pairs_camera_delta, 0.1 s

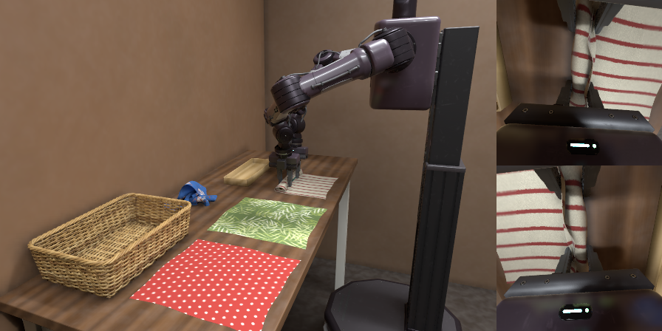R 187 40 1503, -2 99 17, -92 -9 39, 28. L 146 68 1412, 9 91 40, 92 8 -39, 28. Base. Camera 489, -3 -96 -29

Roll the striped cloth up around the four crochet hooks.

R: position x=+1 y=+0 z=+0 grip=-3 | L: position x=+0 y=+0 z=+0 grip=-3 | base forward=+0 left=+0 turn_left=+0.0
